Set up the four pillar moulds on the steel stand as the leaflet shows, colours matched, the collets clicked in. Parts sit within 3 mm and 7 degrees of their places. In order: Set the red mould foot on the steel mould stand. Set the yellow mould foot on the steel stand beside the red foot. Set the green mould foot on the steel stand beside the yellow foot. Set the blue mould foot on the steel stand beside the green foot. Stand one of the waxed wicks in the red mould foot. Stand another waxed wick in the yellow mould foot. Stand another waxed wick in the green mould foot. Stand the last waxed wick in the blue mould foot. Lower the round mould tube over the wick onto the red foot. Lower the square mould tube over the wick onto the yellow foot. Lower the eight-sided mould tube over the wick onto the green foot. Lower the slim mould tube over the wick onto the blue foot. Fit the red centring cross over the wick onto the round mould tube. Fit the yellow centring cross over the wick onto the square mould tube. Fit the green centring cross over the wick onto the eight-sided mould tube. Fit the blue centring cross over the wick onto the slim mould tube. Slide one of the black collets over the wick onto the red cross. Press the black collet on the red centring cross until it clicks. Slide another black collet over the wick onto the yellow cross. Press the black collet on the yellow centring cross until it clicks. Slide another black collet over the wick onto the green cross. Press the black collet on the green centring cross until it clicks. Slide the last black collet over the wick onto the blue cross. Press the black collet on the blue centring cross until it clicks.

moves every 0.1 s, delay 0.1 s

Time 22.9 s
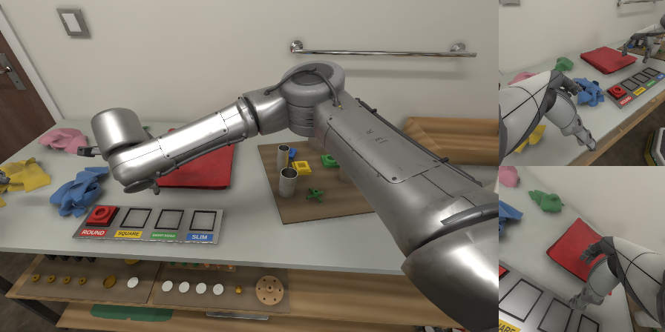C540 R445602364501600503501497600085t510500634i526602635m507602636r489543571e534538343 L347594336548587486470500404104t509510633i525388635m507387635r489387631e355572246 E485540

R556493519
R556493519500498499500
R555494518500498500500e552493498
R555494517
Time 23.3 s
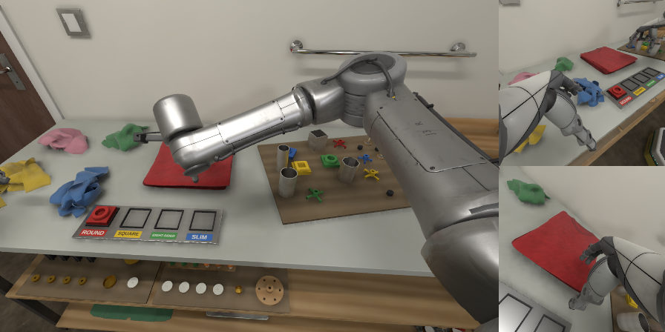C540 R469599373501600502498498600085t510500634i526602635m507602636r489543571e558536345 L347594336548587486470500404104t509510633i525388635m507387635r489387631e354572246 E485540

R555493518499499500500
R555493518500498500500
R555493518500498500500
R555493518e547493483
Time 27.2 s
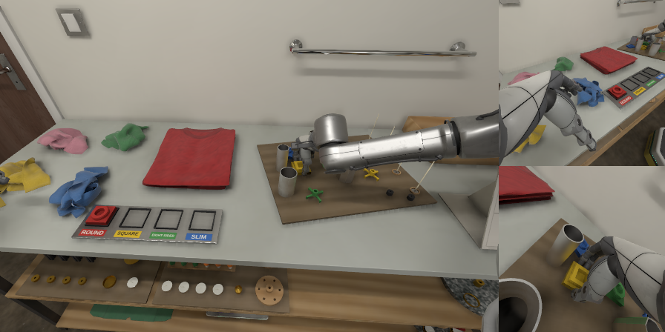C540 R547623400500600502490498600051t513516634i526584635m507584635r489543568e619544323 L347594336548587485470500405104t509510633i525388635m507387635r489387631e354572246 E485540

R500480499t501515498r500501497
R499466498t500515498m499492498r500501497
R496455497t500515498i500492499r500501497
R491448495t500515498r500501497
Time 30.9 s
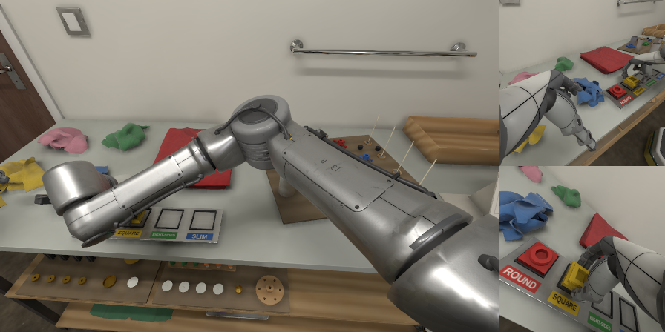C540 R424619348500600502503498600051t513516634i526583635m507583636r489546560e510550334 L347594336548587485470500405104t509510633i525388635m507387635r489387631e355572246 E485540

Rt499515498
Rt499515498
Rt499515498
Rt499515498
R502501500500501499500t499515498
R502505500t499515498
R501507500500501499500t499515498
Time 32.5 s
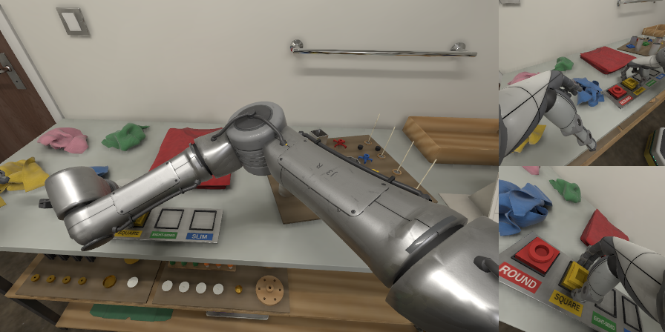C540 R424623348503600502506498600052t513515634i526583635m507583636r489546560e509553333 L347594336548587485470500405104t509510633i525388635m507387635r489387631e355572246 E485540

Rm500501500
Rt500499500i500501500m500501500
Ri500502500m500501500
Rt499496500i500505500m500505500r500500501
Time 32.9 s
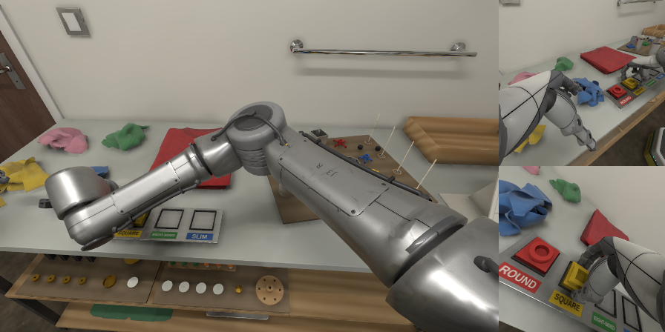C540 R424623348503600502506498600055t512513634i526585635m507585636r489546560e509553333 L347594336548587485470500405104t509510633i525388635m507387635r489387631e355572246 E485540

Rt499493500i500508500m500509500r500498505
Rt499494500i500507500r500497507
Rt500497500r500497507
Ri500502500r500499506
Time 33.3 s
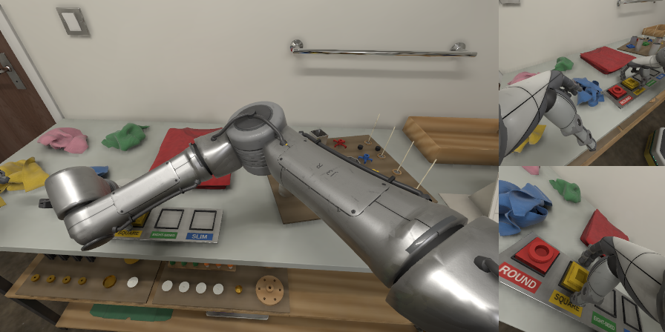C540 R424623348503600502506498600070t511507634i526593635m507594636r489544566e509553333 L347594336548587485470500405104t509510633i525388635m507387635r489387631e355572246 E485540

hold
R501495499
R501487499
R507478502t500501500r500500501e503484503
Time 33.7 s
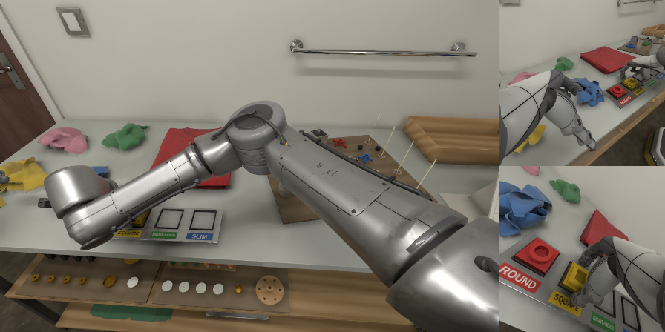C540 R424622348503600502506498600071t511507634i526594635m507594636r489543571e509552333 L347594336548587485470500405104t509510633i525388635m507387635r489387631e355572246 E485540

R516471505e513480508 Le501497504
R528470510e526482514
R540474515e537485517
R548478519e546484518
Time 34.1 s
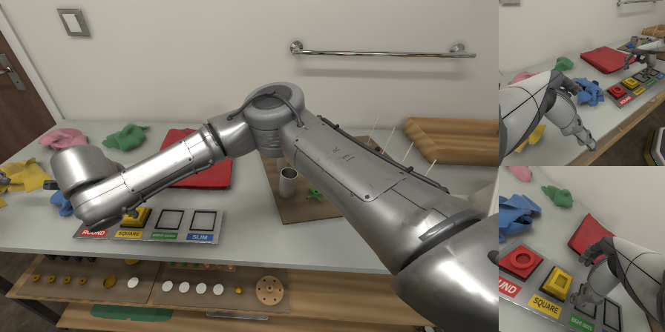C540 R432611352502600503506497600070t512508634i526594635m507594636r489543571e516545337 L347594336548587485470500405104t509510633i525388635m507387635r489387631e355572246 E485540

R551483520
R552487520
R553491520
R553492520499499500500e552492507
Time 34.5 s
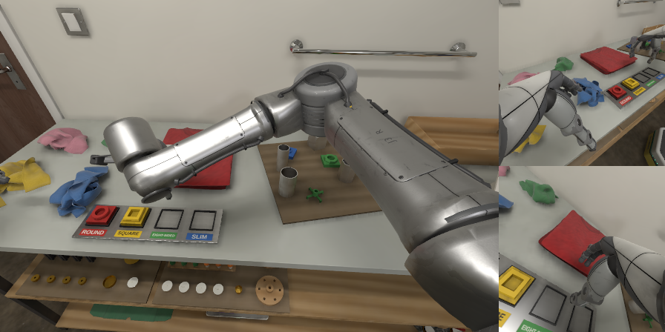C540 R454604360502600502505497600070t512508634i526594635m507594636r489543571e537539344 L347594336548587486470500405104t509510633i525388635m507387635r489387631e355572246 E485540

R553493520e550492503
R553493520e550493500
R553494520e551497498
R552493521e550495495
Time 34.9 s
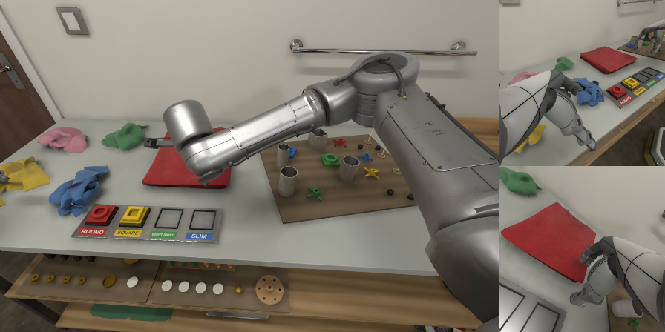C540 R476601369502600502505498600070t512508634i526594635m507594636r489543571e560536345 L347593336548587486470500405104t509510633i525388635m507387635r489387631e354572246 E485540

R553494520500500500500e549494491
R553494520e549495488
R552493520e548495486
R552493520500499500500e545495484
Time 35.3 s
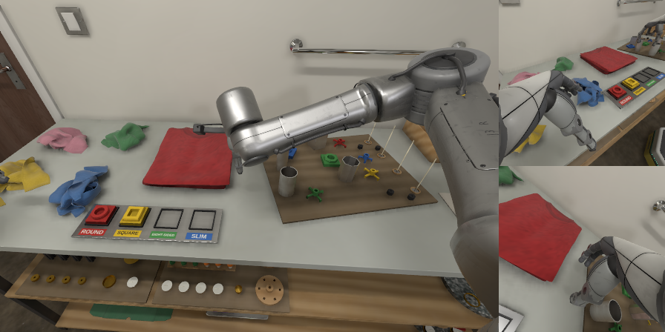C540 R498598378501600502504498600070t512508634i526594635m507594636r489543571e583533341 L347593336548587485470500404104t509510633i525388635m507387635r489387631e354572246 E485540

R552494520e543496482
R553494521e539497481
R553494520e538496479
R553494520e533496479
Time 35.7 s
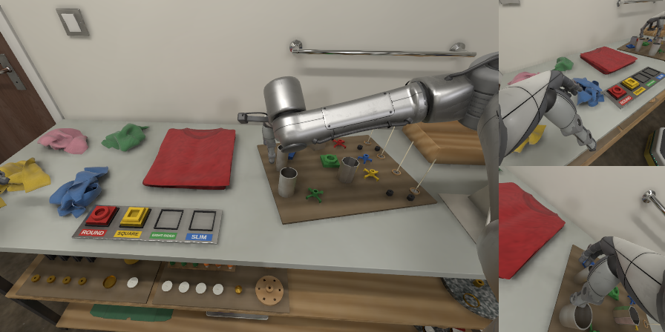C540 R520597387501600501503498600070t512508634i526594635m507594636r489543571e602532333 L347594336548587486470500405104t509510633i525388635m507387635r489387631e354572246 E485540

R552494520501500501500e531497478
R552495520e529498478
R553497520e524498480
R553501521500500500500e522499481
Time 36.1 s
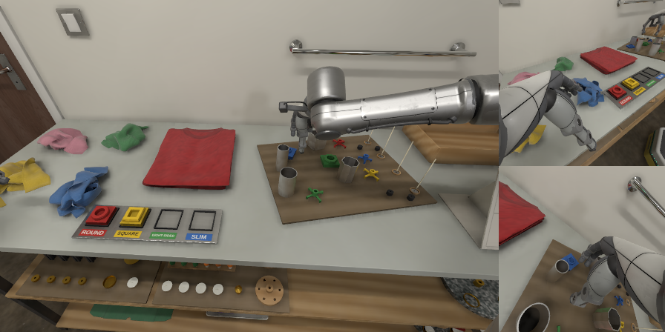C540 R543595396500600502503498600070t512508634i526594635m507594636r489543571e616530323 L347594336548587486470500404104t509510633i525388635m507387635r489387631e354572246 E485540

R552505520e517500484
R550511519
R547519518
R538527514
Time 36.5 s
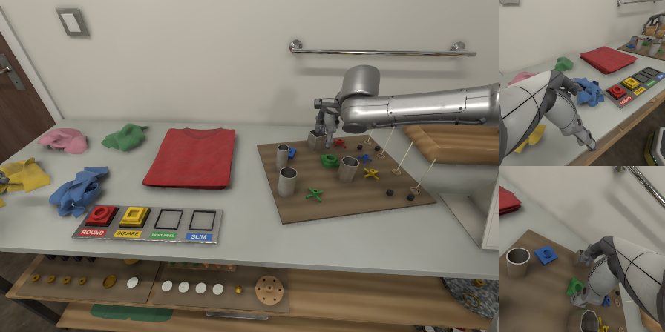C540 R564598405500600502503498600070t512508634i526594635m507594636r489543571e625529316 L347594336548587486470500404104t509510633i525388635m507387635r489387631e354572246 E485540

R527533509501500500500
R515530505
R506522502
R501511499
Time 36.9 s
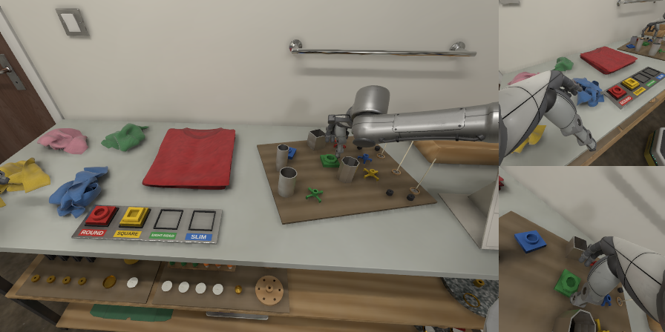C540 R574611409500600502502498600070t512508634i526594635m507594636r489543571e627535314 L347594336548587485470500404104t509510633i525388635m507387635r489387631e354572246 E485540

R500504498
hold
hold
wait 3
R499499500
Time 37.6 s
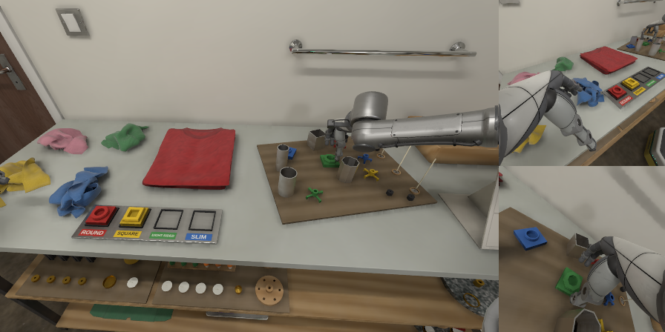C540 R574613409500600502503498600070t512508634i526594635m507594636r489543571e627537314 L347594336548587485470500404104t509510633i525388635m507387635r489387631e354572246 E485540

hold
R500499499
hold
hold
R501505499
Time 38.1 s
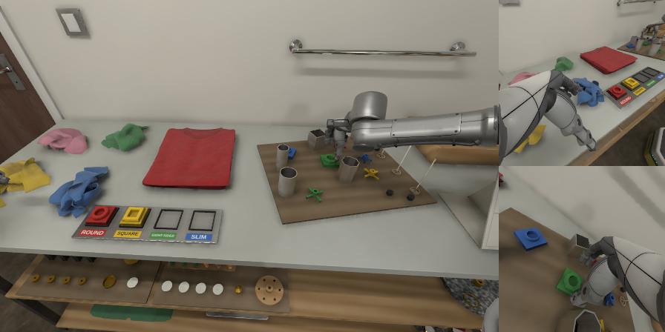C540 R574613409500600502503498600070t512508634i526594635m507594636r489543571e627537315 L347594336548587485470500405104t509510633i525388635m507387635r489387631e354572246 E485540

R502512499
R502519499500499501500
R501521499e496508505
R501516499500500500500e496506505
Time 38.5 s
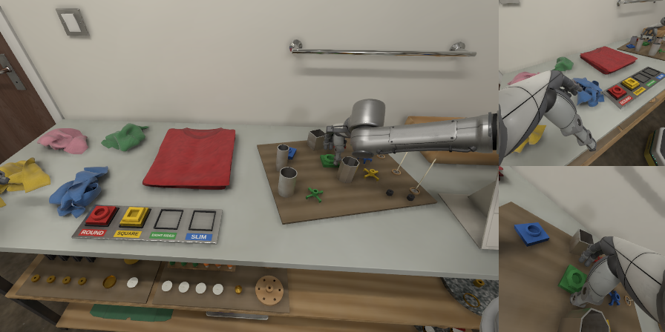C540 R575619409500600502502498600070t512508634i526594635m507594636r489543571e627539315 L347594336548587485470500404104t509510633i525388635m507387635r489387631e354572246 E485540

R501508499
R500504499
R500501499
hold
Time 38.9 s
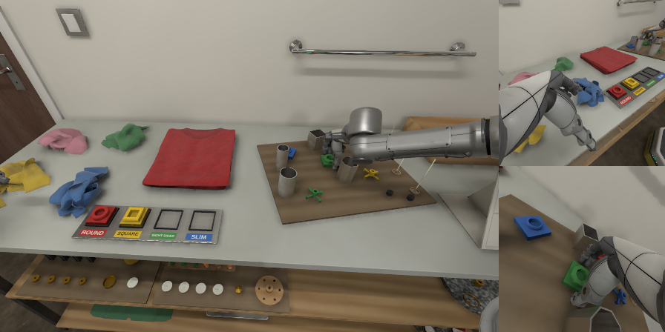C540 R574623409500600502502498600070t512508634i526594635m507594636r489543571e626541316 L347594336548587485470500405104t509510633i525388635m507387635r489387631e354572246 E485540

hold
Rt500501500i500498500m500498500
Rt501504500i500494500m500495500
Rt501508500i500491500m500491500
Rt502510500i500490500m500490500
Rt502509500i500495500m500495500
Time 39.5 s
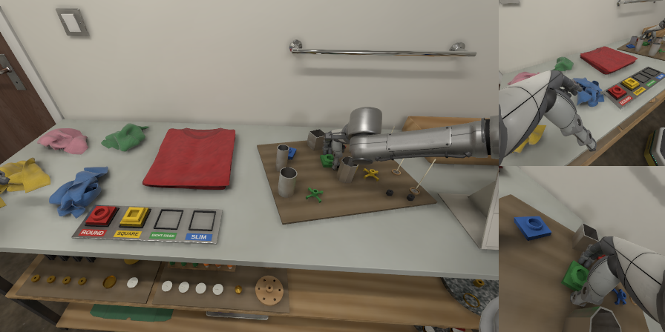C540 R575623409500600502502498600061t512512634i526588635m507589636r489543571e626541316 L347594336548587485470500405104t509510633i525388635m507387635r489387631e354572246 E485540

Rt500498500i500499500
Rt500504500i499498500m500497499r500500499
Rt500510499i499495500m499494499r500500497
Rt501515498i499493499m499493498
Rt501514498r500500497
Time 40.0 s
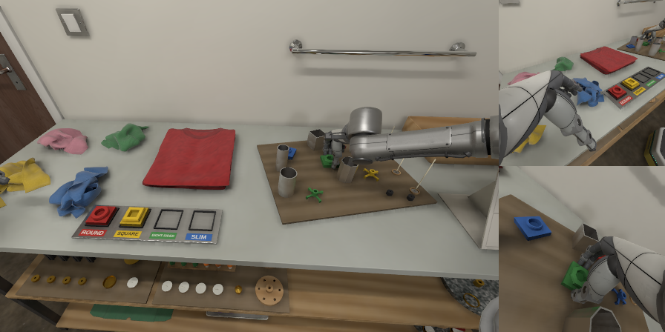C540 R575623409500600502502498600053t513515634i525584636m507584636r489543570e626541316 L347594336548587485470500405104t509510633i525388635m507387635r489387631e354572246 E485540

Rt501516498i500492499m500491498r500500497
Rt501515498r500500497
Rt501515498r500501497
R500497499t501515498i499492499m500492498r500501497
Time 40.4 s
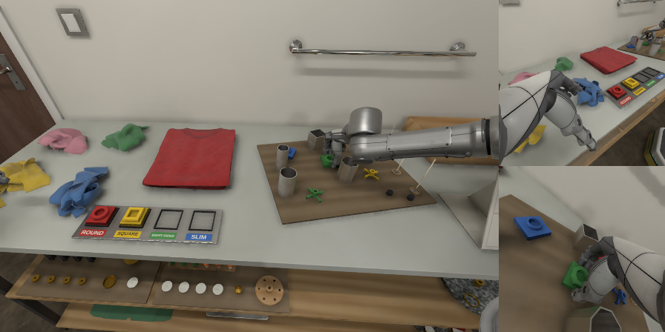C540 R575623409500600502502498600051t513516634i526583635m507583635r489543566e626541316 L347594336548587485470500405104t509510633i525388635m507387635r489387631e354572246 E485540

R500490499t500515498r500501497
R500480499t500516498r500501497
R495467497t500516498
R489457493t500516498r500501498
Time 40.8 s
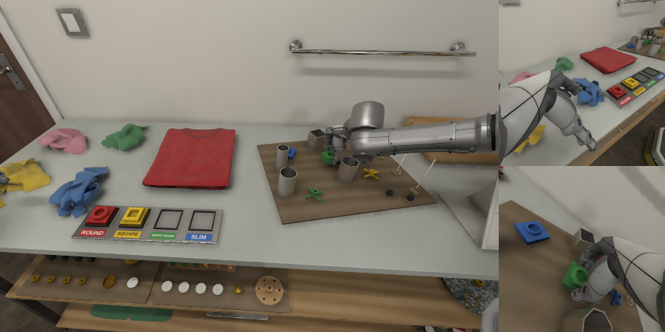C540 R574618409500600502502498600051t513516634i526583635m507583635r489545562e627539315 L347594336548587485470500405104t509510633i525388635m507387635r489387631e354572246 E485540

R478456487t500516498r500501499
R467461483t500516498r500501499
R458471479t500516498e489488509
R452480476t500516498e485493514
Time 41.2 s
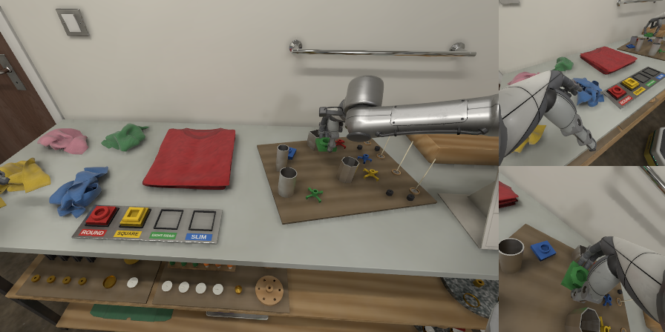C540 R563601404500600502502498600051t513516634i526583635m507583635r489546560e626532314 L347594336548587485470500405104t509510633i525388635m507387635r489387631e354572246 E485540

R450488475t500516498e481497518
R449495474t500516498e477500521
R449499474t500516498e474503523
R449501474t500516498e472506524
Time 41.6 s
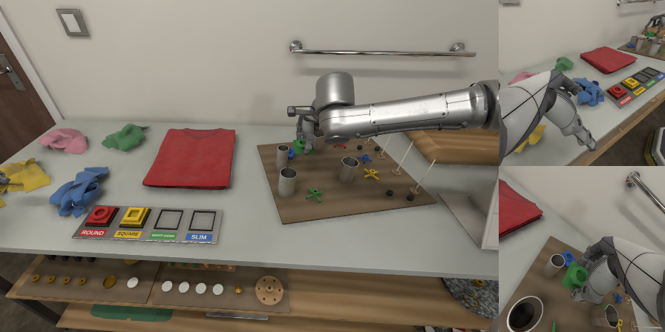C540 R541597393500600502502498600051t513516634i526583635m507583635r489546560e620530321 L347594336548587485470500405104t509510633i525388635m507387635r489387631e354572246 E485540

R449502474t500516498e467505525
R449504473499501500500t500516498e463506526
R449504474t500516498e461505525
R449504474t500516498e458506524
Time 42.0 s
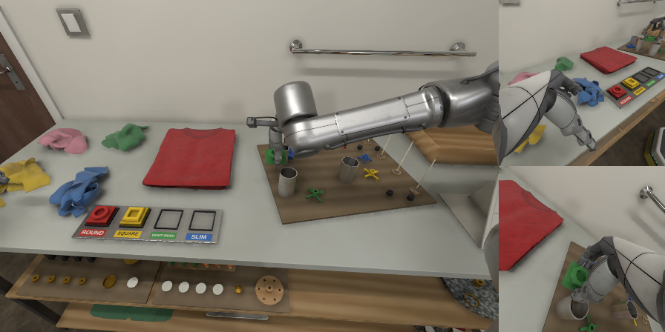C540 R519598382500600502503498600051t513516634i526583635m507583635r489546560e607532331 L347594336548587485470500405104t509510633i525388635m507387635r489387631e354572246 E485540

R450504473t500516498e455507522
R450503474t500516498e453507520
R450504474t500516498e451508518
R450504475500500501500t500516498e447506514
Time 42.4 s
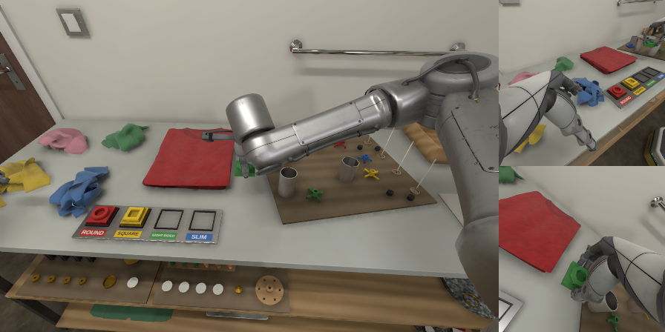C540 R497600371500600502503498600051t513516634i526583635m507583635r489546560e588535340 L347594336548587485470500405104t509510633i525388635m507387635r489387631e354572246 E485540

R450505474t500516498e445505511
R450505474t500516498
R450506474t500516498
R451510474t500516498
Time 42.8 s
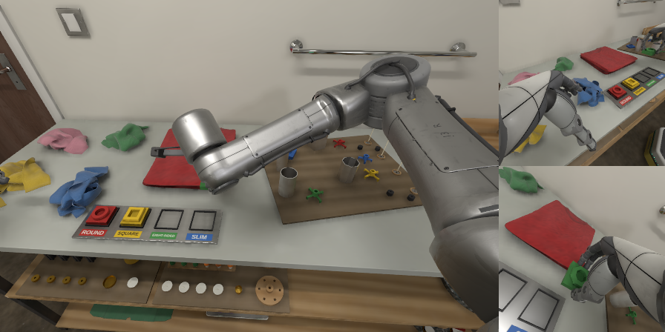C540 R475602360500600502503498600051t513516634i526583635m507583635r489546560e565537345 L347594336548587485470500404104t509510633i525388635m507387635r489387631e354572246 E485540

R452513475t500516498m500493499e445511498
R454518476t500516498
R461524479t499516498
R470527484t499516497
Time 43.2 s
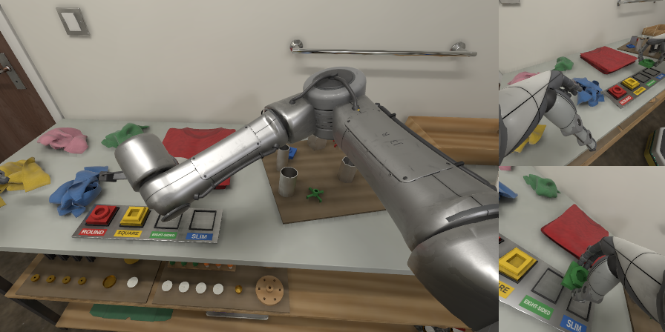C540 R454609350500600501503499600051t513516634i526583635m507583636r489546560e542542345 L347594336548587485470500405104t509510633i525388635m507387635r489387631e355572246 E485540

R484524491t499516497
R495518496t499516498m499492498
R500508499t499515498
R502502499t499515498
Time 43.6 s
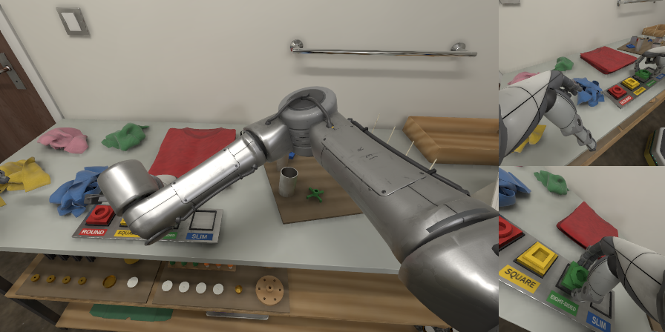C540 R448619347500600502503498600051t513516634i526583635m507583636r489546560e532550343 L347593336548587485470500405104t509510633i525388635m507387635r489387631e355572246 E485540

Rt499516498
Rt499516498
Rt499516498
Rt499516498
R502498499500501500500t499516498
Rt499516498
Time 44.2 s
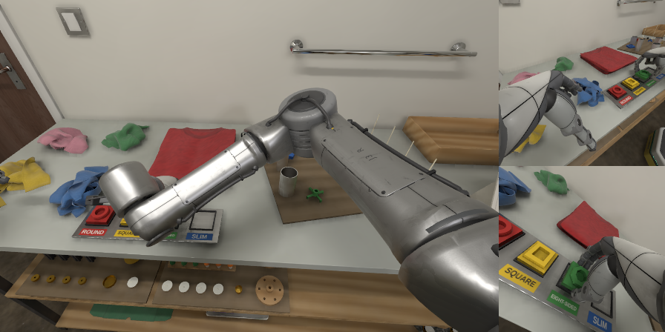C540 R448619347500600502503498600051t513516634i526583635m507583635r489546560e532550343 L347594336548587485470500404104t509510633i525388635m507387635r489387631e355572246 E485540

Rt499516498
R501499500t499516498
Rt499516498
Rt499516498
R502501499t499516498e497500499
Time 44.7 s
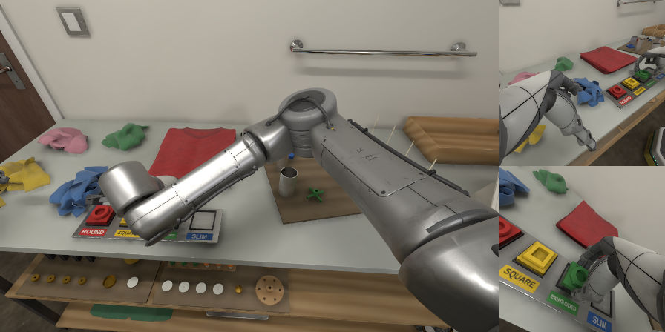C540 R448619347500600502504498600051t513516634i526583635m507583635r489546560e532550343 L347594336548587485470500405104t509510633i525388635m507387635r489387631e355572246 E485540

R501505500t499516498e497502499
R501508501t499516498e496504499
R501509501501500500500t498516498
R501504501t498516498
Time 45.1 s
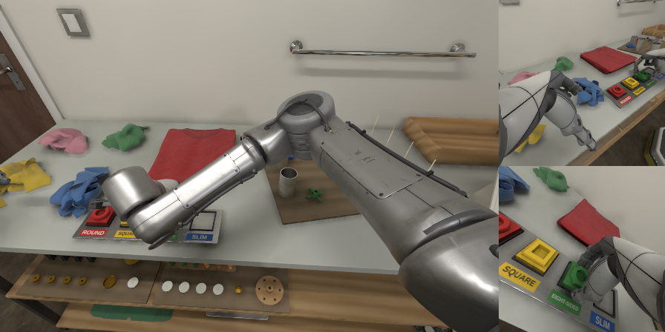C540 R448622347500600502504498600051t513516634i526583635m507583635r489546560e531551342 L347594336548587485470500405104t509510633i525388635m507387635r489387631e355572246 E485540

R501502499t498516498
Rt498516498m500493499
Rt498516498
Rt498516498
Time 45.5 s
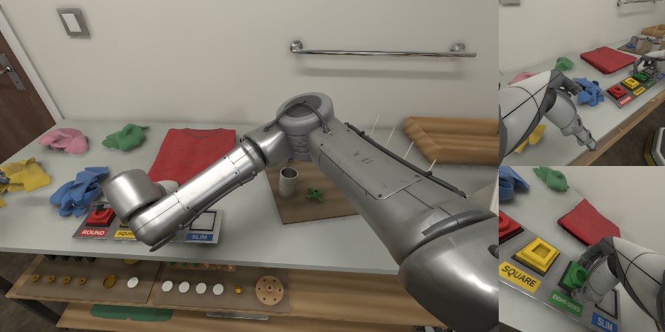C540 R448623347500600502504498600051t513516634i526583635m507583636r489546560e531552342 L347594336548587486470500405104t509510633i525388635m507387635r489387631e355572246 E485540

Rt499508499i500496499m500496499
Rt500499500i500499500m500500499
Ri500501500m500501500
hold
Rt500499500i500501500m500501500
Ri500502500m500501500
Rt499496500i500505500m500505500r500500501
Rt499493500i500508500m500509500r500498505
Rt499491500i500510500m500511500r500499506
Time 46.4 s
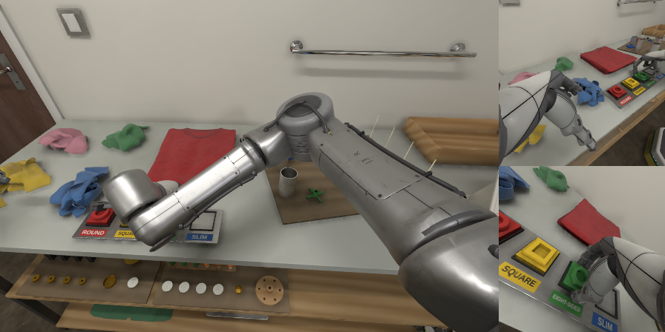C540 R448624347500600502504498600058t512512634i526586635m507586636r489546560e531552342 L347594336548587485470500405104t509510633i525388635m507387635r489387631e355572246 E485540

Rt498491500i500511500m500511500r500499506
Rt499493500i500509500m500508500r500499506
hold
hold
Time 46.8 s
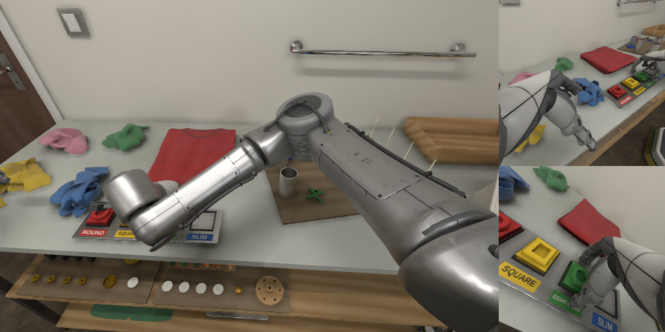C540 R448624347500600502504498600082t511501634i526600635m507600636r489544568e531552342 L347594336548587485470500405104t509510633i525388635m507387635r489387631e355572246 E485540

Rr500500501
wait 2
R501495500
R502487500
R506477501
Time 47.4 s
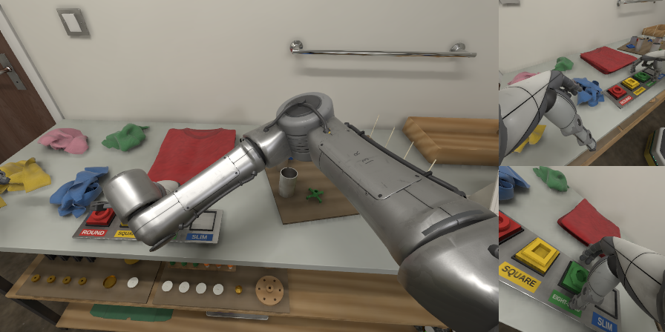C540 R448623347500600502504498600085t510500634i526602635m507601636r489544571e531552342 L347594336548587485470500405104t509510633i525388635m507387635r489387631e355572246 E485540

R513469505500501500500
R524468510500502500500e522479505 Le501500505
R536471516500503500500e533479506
R544476520500504500500e542484506
